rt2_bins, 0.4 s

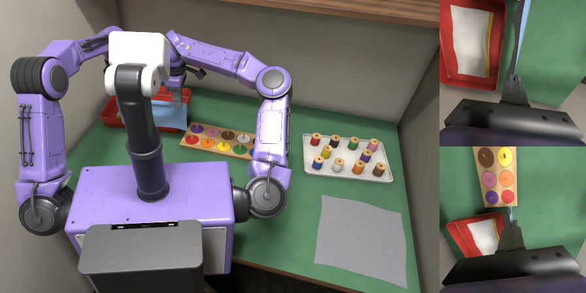R 521 -35 993, -1 0 -100, -98 20 1, 2. L 558 147 993, -1 -1 -100, -98 20 1, 2. Base. Camera -393 -101 1699, 70 -6 -71, -7 -100 2

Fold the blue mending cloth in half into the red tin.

0 128 128 128 128 128 128 255 128 128 128 129 128 128 255 174 129 137
